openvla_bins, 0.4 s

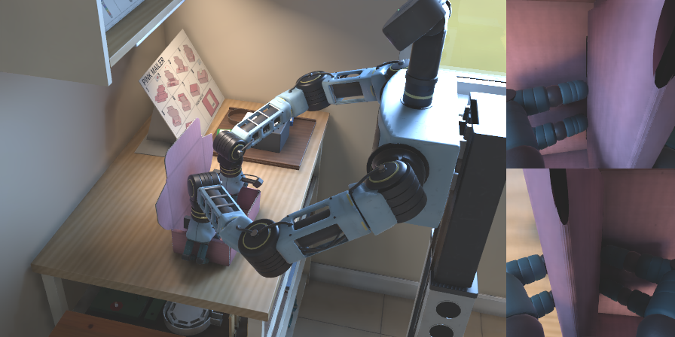R -58 108 1694, 2 76 65, -32 62 -71, 15, tips 19 -15 109, 19 16 110, -19 15 110, -19 -15 109. L -134 239 1518, -7 89 45, -31 41 -86, 8, tips 19 15 109, 19 -9 105, -19 -10 105, -19 15 109. Base. Camera 1062, 1 -82 -58

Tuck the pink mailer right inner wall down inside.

131 135 139 133 128 127 37 128 128 128 128 128 128 128 128 128 128 128 128 129 138 130 129 130 126 26 128 128 128 128 128 128 128 128 128 128 128 128 128 128 128
